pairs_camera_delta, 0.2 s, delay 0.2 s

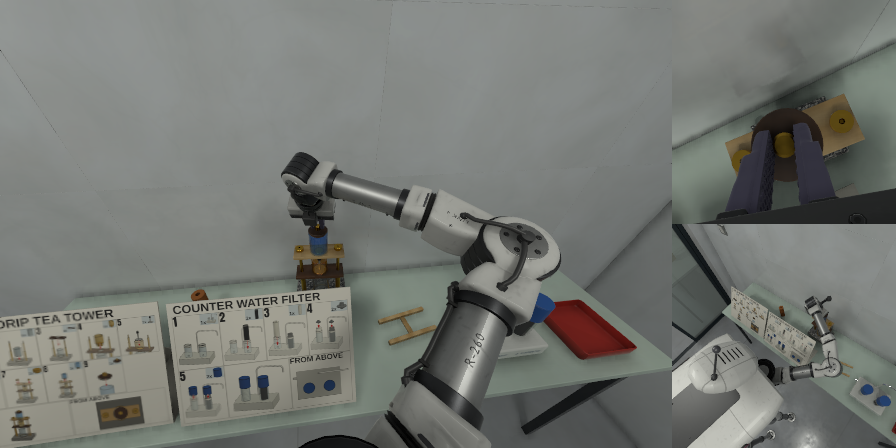R -53 0 645, 6 45 89, 99 6 -10, 16. Base. Camera 700, 0 -82 -57

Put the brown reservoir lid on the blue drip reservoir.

position x=+0 y=+5 z=+4 grip=-16 | base forward=+0 left=+0 turn_left=+0.0
